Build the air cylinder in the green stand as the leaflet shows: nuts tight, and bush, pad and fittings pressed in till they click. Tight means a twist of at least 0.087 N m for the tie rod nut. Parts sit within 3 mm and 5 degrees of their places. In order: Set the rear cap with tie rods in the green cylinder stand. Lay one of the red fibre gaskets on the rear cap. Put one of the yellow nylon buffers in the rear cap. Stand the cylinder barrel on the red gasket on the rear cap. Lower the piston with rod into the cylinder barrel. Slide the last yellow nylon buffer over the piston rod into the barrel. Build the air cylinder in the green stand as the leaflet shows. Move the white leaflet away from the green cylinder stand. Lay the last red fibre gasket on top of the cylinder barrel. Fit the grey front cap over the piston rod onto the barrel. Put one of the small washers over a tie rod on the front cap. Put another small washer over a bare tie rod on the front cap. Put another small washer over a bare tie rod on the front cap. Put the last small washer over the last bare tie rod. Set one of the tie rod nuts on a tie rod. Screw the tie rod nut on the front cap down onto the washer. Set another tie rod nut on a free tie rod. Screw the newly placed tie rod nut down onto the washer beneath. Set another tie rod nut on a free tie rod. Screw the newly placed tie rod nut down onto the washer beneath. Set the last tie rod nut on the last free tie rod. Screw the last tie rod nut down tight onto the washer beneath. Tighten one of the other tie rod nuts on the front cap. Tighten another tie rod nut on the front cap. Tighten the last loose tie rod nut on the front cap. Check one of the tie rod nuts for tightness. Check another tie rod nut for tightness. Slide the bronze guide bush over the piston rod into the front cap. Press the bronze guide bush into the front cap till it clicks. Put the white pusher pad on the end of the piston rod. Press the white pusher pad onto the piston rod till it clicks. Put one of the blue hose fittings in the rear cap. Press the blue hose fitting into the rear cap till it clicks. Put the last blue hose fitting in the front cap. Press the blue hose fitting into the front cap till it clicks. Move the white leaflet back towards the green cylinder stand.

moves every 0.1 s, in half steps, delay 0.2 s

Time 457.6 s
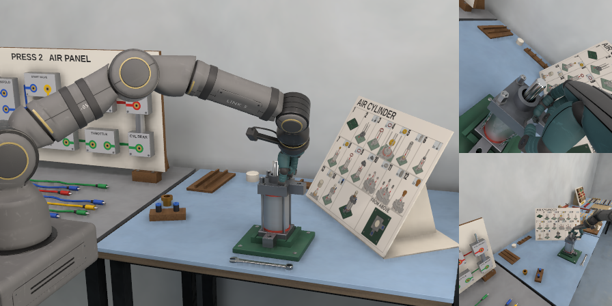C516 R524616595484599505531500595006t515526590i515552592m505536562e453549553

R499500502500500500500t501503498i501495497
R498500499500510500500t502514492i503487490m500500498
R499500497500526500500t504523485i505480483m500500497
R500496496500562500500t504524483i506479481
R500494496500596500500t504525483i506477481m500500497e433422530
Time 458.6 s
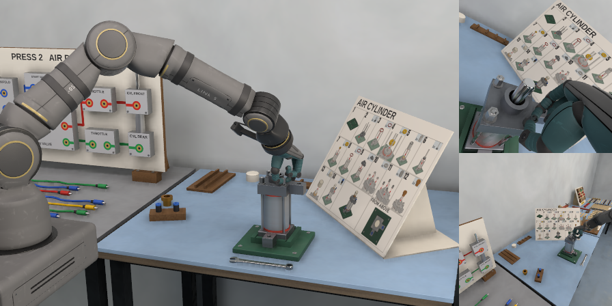C516 R525616594490598514583501556000t517529591i515547592m506536557e440535560

R495496502500622496500t502525480m500500498
R497496503498600495500e433616611
R497500503498576495500
R499500502499544497500
R499500502500522500500m500501499
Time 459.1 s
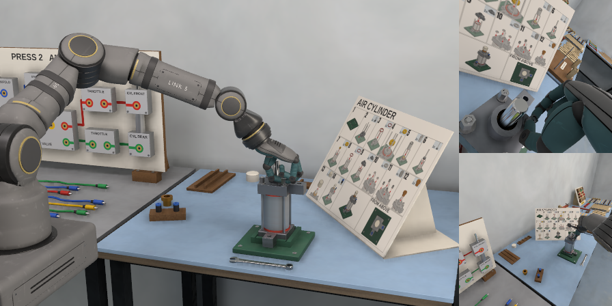C516 R524616594505598517595501468000t517529591i515547592m506537554e422548585

R501500503500508500500
hold
hold
R501498503500496500500t501522484i505479482
R500496504500488500500t500510494i502490494
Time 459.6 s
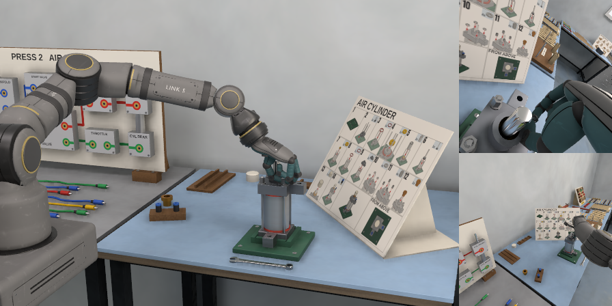C516 R524616594509598515586500450000t517529591i515547592m506537553e420555589

R504492506499460502500t500499500i500500501
R504490506501430503500i500501500
R507490503501400503500t500498500i500502500
R506494501502382501500t501497500i500502499
R505496498500370500500t500495500i499505499m500500501e595426356
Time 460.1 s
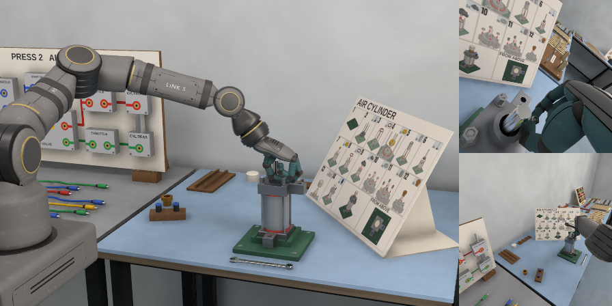C516 R524616595507599516592500461001t516529591i515548593m506537553e421549585

R503498497501364498500t499495499m500499504
R501500498503362497500t498496499m500500505
R499504502504364500500t498500500m500500505
R499504502504382500500t499502500m500500505
R498506504502404501500m500500504
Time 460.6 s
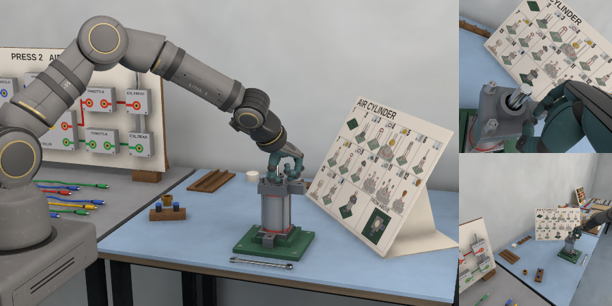C516 R525615595490599513583501556010t516523590i515553592m506537556e440535559

R497504501501440503500m500500504
R497504501499470502500
hold
hold
R500500500
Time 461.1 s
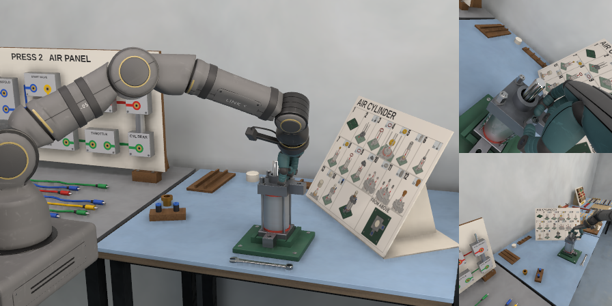C516 R525616595484599506533500594008t515525590i515554592m506537562e453548553

hold
Rt500504500i501494499
R500500500500498500500
R500500500500494500500i501495500
R499500502500492500500t499498500i500495500
Rt500506496i501493496m500500499
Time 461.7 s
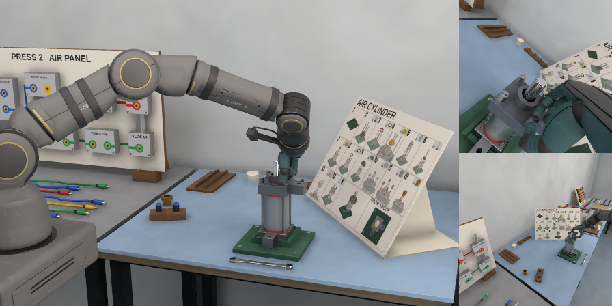C516 R525616595484598505531500595003t515527591i515549591m506537562e453548553

Rt502516490i504484488m500500497
R501500498500506500500t504525483i506479481
R499498497500516500500t503522485i505480483m500500497
R498498495500540500500t502521488i505481486m500500497e470456513
R497496497500574500500t500516491i503484489
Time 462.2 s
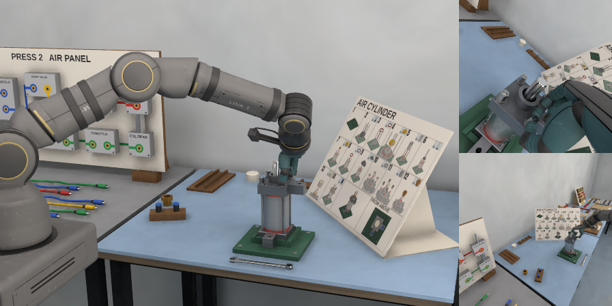C516 R525616595483598505530500595001t516529590i515547591m506537560e454549553

R499494497500608500500t500514493i503486491m500500497
R501490498500630500500t501516490i504483488
R499490502497636501500t501519488i504481486m500500497
R498488504498634499500t502521485i505480483e404492602
R498490504498630499500t502524482i506477480m500500498e399538635
